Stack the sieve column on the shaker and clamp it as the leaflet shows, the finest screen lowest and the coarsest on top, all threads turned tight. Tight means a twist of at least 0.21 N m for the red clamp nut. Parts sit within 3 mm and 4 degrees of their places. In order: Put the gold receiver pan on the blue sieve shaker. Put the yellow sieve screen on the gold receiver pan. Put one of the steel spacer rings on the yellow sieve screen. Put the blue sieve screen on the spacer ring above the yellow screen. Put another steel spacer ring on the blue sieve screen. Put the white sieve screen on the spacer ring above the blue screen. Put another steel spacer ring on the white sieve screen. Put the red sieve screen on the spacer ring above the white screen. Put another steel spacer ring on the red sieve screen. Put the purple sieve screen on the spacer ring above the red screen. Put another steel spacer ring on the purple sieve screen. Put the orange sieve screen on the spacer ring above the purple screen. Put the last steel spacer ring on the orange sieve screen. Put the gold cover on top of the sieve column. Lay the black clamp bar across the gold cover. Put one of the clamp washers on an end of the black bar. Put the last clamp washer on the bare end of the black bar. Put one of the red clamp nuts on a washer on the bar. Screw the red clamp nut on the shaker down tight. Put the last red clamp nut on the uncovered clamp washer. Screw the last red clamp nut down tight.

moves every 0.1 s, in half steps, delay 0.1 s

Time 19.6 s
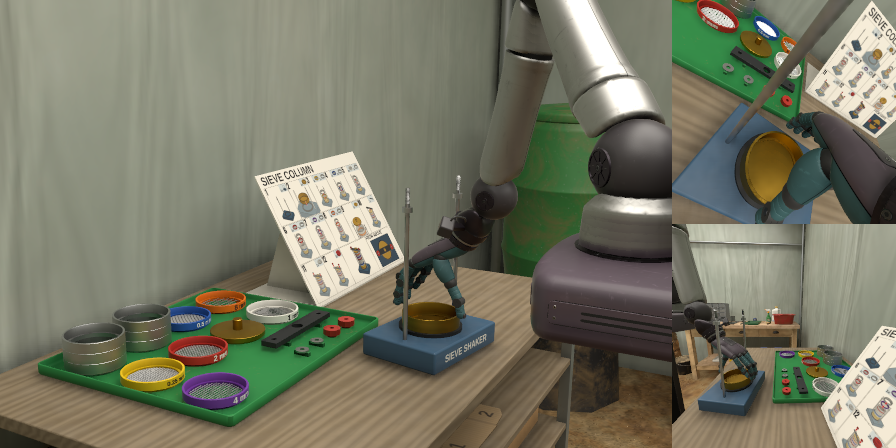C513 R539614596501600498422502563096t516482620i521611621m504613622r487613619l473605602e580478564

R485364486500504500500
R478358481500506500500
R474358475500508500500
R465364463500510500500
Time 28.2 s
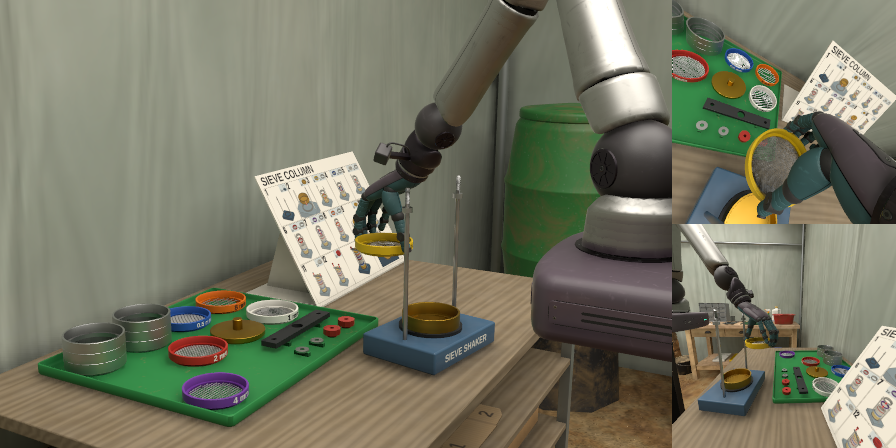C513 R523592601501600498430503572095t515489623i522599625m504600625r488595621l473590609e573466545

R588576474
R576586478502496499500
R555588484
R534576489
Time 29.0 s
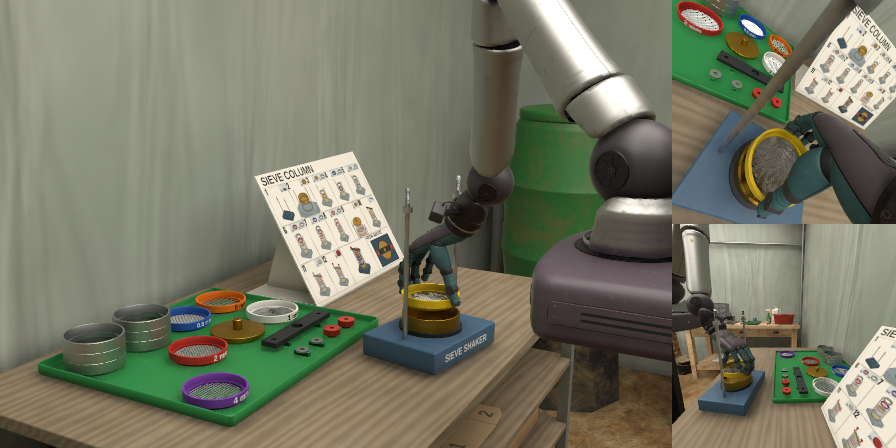C513 R539613597502600498428502570095t515489623i521599625m504600625r488595622l473590609e557478553

hold
hold
Rr501494500
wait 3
R499500498
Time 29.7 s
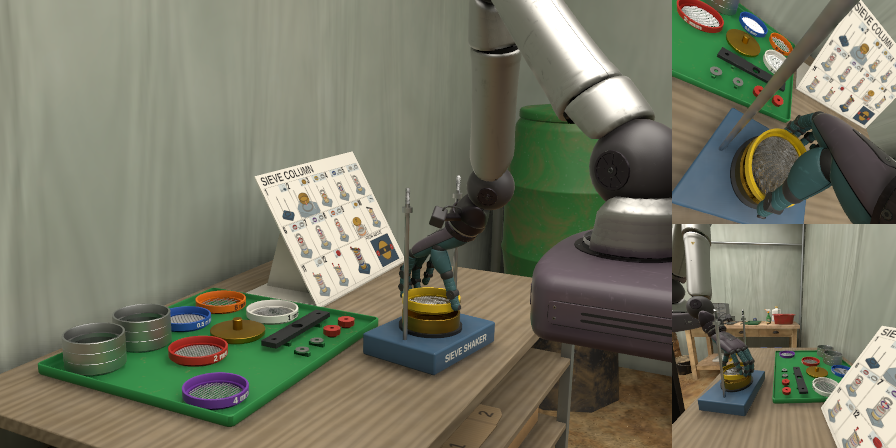C513 R539614597502600498428502570096t515489623i521599625m504600625r487595622l473590609e557478553

hold
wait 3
R502502496
R502508496501500502500
R502512496
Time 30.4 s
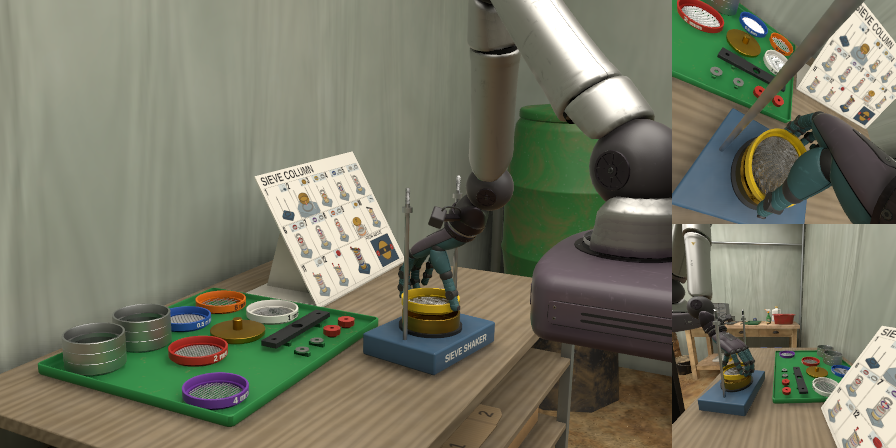C513 R539614597502600498428502570096t515489623i521599625m504600625r487595622l473590609e557478553

R503514498
R502514499
R502514499
hold
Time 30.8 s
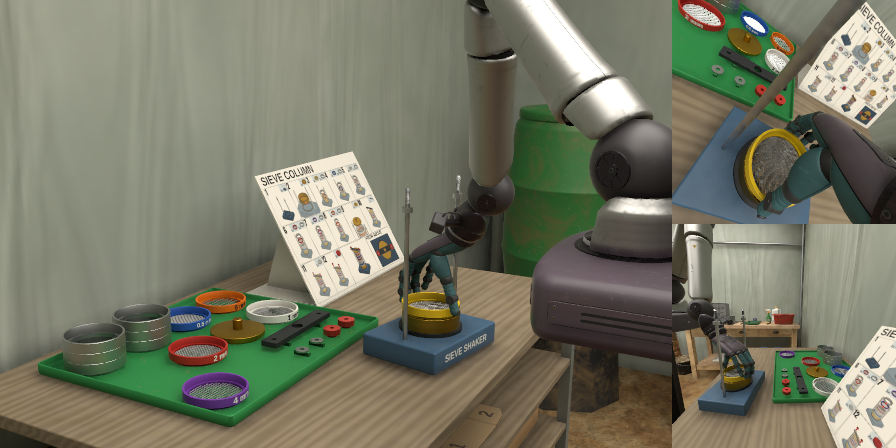C513 R539617596501600499428502569096t515489623i521599625m504600625r487595622l473590609e555481555

Rt499539503i499477501m501487500r501495500l500501500
Rt500513503i499493501m500496500r500498500
Rt500499499i500501500m500501500r500501500
Rt500497498i500503500m500503500r500503500l500503499
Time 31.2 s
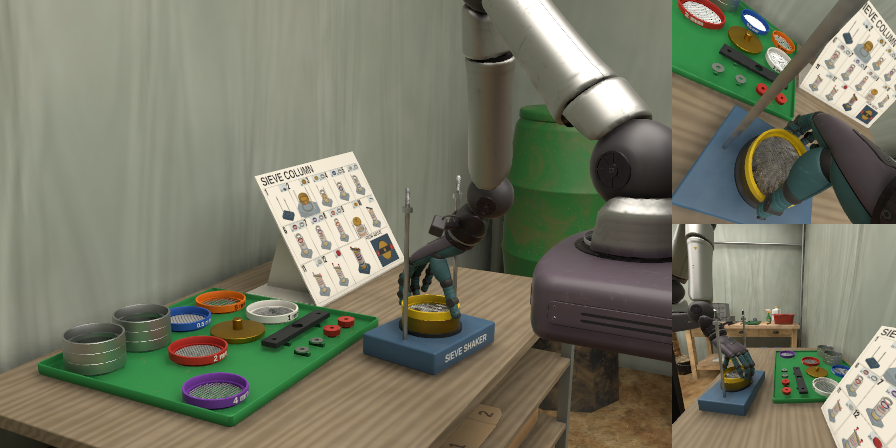C513 R539617596501600499428502570096t515487623i521600624m504600625r487595621l473591609e554481555

Rt500495497i500505500m500505500r500505500l500504498
Rt499491494i500513495m500512496r500515497l500515493
Rt500494497i500509496m500510497r500515497
Rt501500500m500506498l499515491
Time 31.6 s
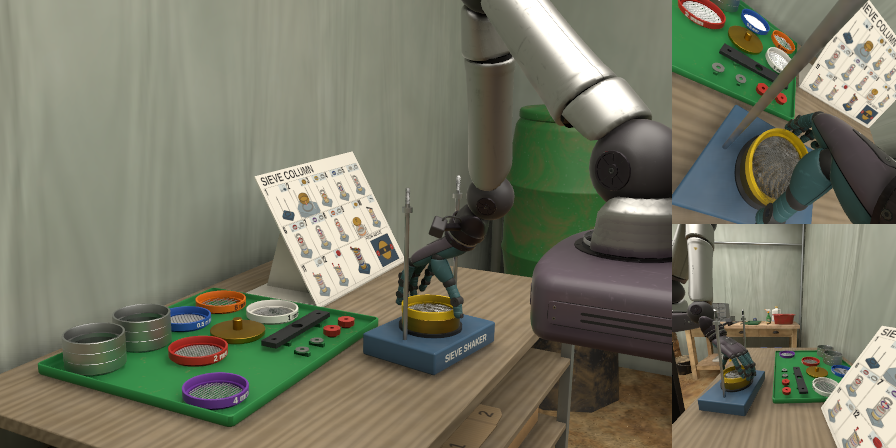C513 R539618596501600499428502570096t515479618i521612621m504611622r487609619l473602604e554481555

Rt501503502i499500500m500501500
Ri500499501l499506496
hold
Rt499500500
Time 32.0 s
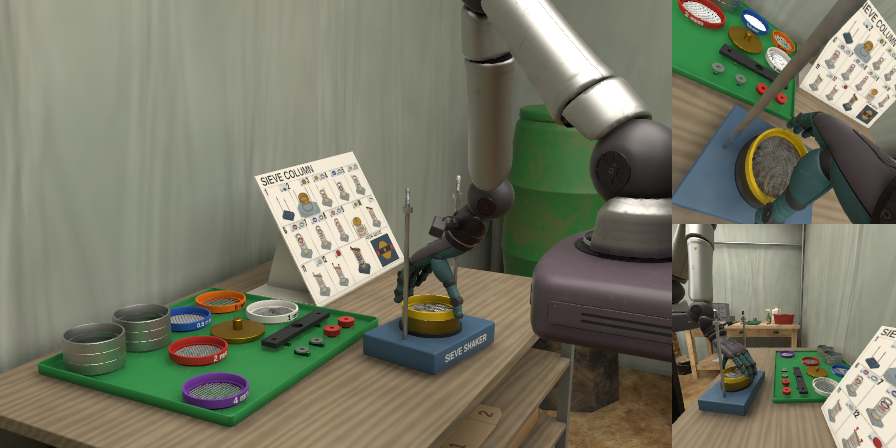C513 R539617596501600499428502570096t516482620i521612621m504612622r487613619l472609599e554481555

hold
hold
R502486499
R502470499
R496444501
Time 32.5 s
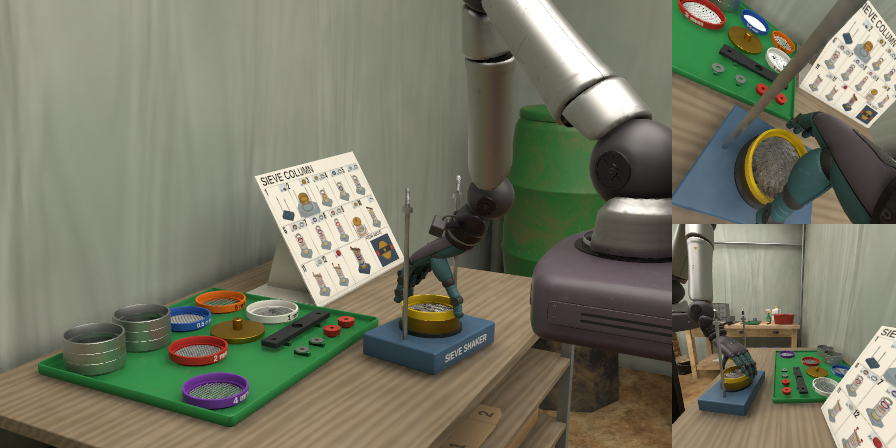C513 R539617596501600499428502569096t515482620i521612621m504612622r487613619l472610599e554481555

R484424505
R460406510501498502500
R440398517502496503500t500504502i500493503m500494503r500493503l500491506
R424394522504494505500t500511505i500486504m500487503r500487503l500487508
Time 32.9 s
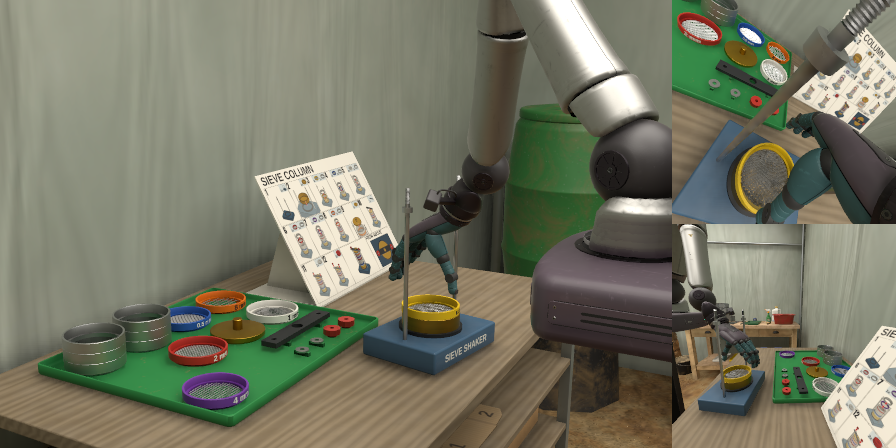C513 R534603597500600499428501569096t515483620i521610622m504611623r487611619l472608600e564470547

R412396523506492505500t500511504i500487503m500488502r500488502
R402410518508492507500t500510502i500492501m500489500r500488501l500491504
R392430513508492507500t500507500i500487500m500487500r500488500l501490504e516490488
R380460502506492508500t500503500i500487500m500487500r500488500l500491503e474506495
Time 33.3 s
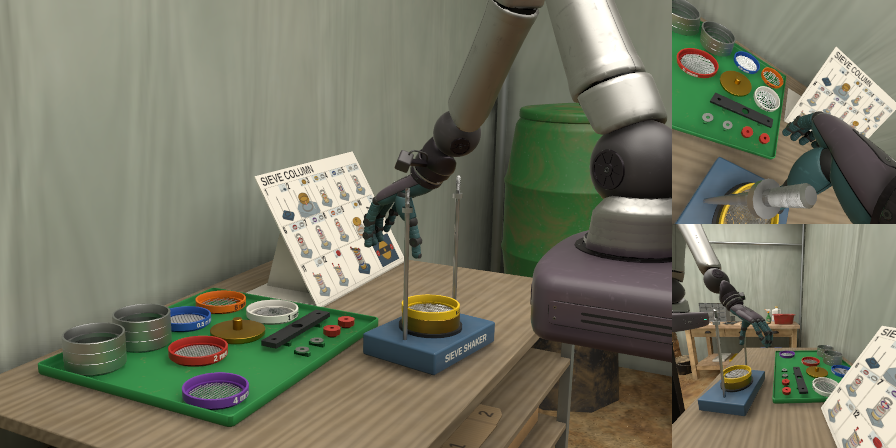C513 R519589601498600502425497566083t515496624i521593625m504594625r487594622l472593608e572465543

R369486495506490508500t500513500i500488500m500488500r500488500l500485501
R364508489506490508500t500513500i500488500m500488500r500488500
R365522486506490508500t500512500i500488500m500488500r500488500l500491499
R366530485507490510500t500511500i500488500m500488500r500488500l500489500
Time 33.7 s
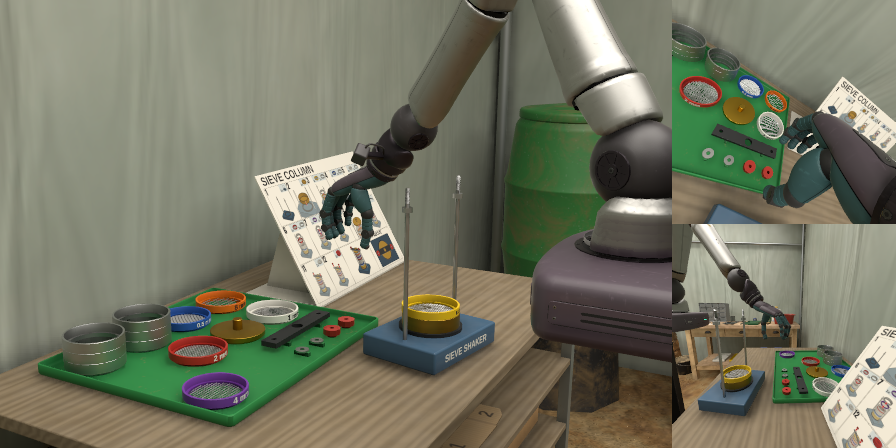C513 R497588600493600505422492562053t515509624i521576625m504578625r487578622l472577609e560469543

R366536485507490510500t500511500i500488500m500488500r500488500l500494500
R368540484507492510500t500511500i500495500m500493500r500495500l500495500
R368542484507492510500t500511500i500496500m500495500r500495500l500496500
R370542482507490510500t500504500i500499500m500500501l500497500
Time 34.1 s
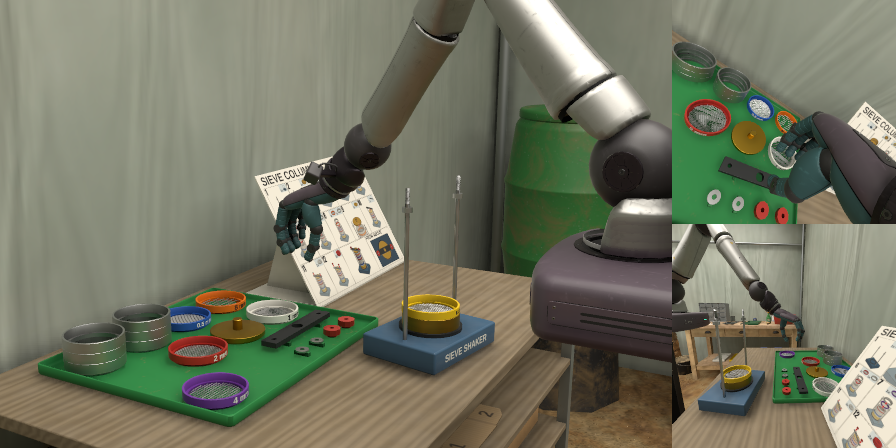C513 R479594598489599507419487558031t515521624i521567625m504567625r487568622l472570609e547476540

R370544482507490510500t501509498i500492498m500496499
R370546482507490510500t500504500i500499500m500498500
R370546482507492510500t500511498i500495499m500497499
R370548482507492510500t502522493i499490497m500494498
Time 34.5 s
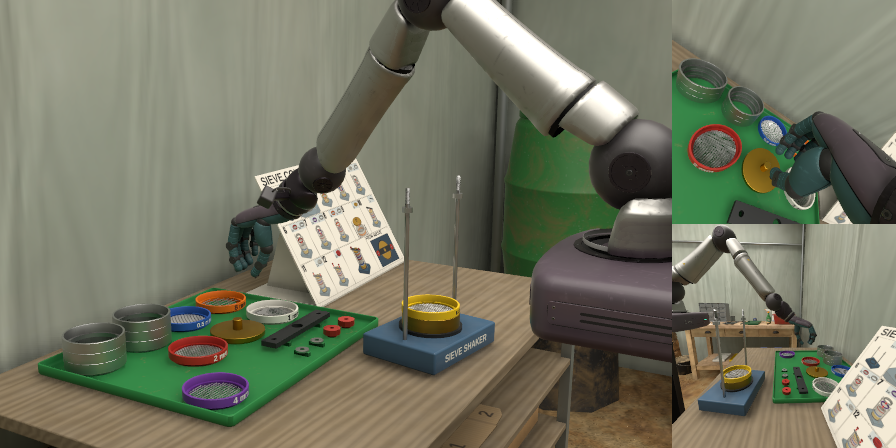C513 R457601595484598510417481553019t516529624i521562625m504564625r487565622l472567609e533487538

R371548481506492508500t500503500i500499500m500499500
R374548482504492509500t499491503i500506502m500502501
R380548482503494508500
R395542486502496506500
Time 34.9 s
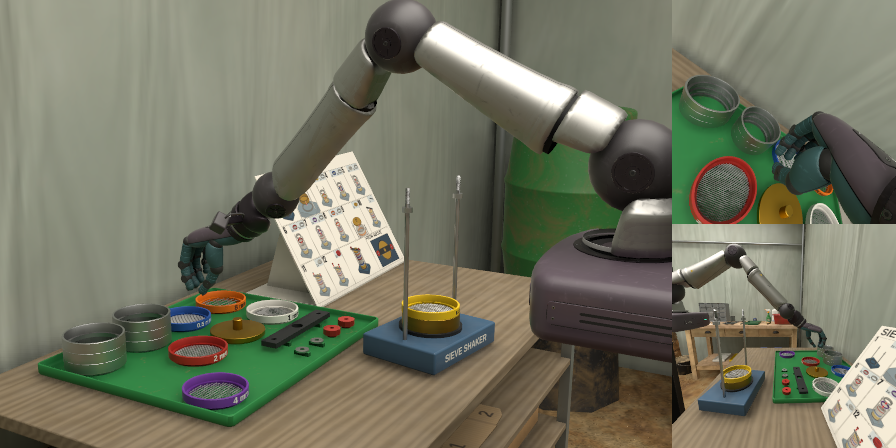C513 R434610592479597512416476548017t515531624i521563625m504563625r487565622l472567609e521505537

R410536490m500501500
R435526493
R458518497
R477510500501500502500
